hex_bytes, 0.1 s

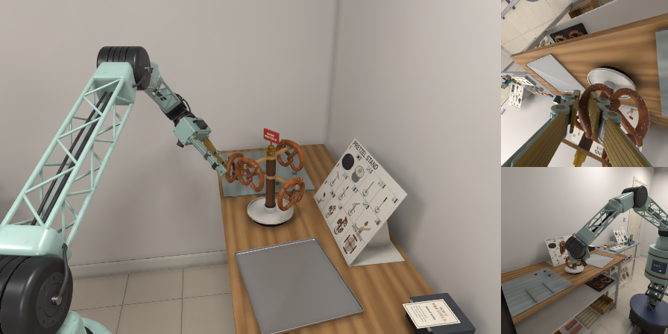R -115 679 1268, 61 55 -57, 47 32 82, 19. Base. Camera 862, -1 47 88, 100 2 0

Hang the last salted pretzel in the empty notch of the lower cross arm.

82385C7FA8208358ECFFF800800800
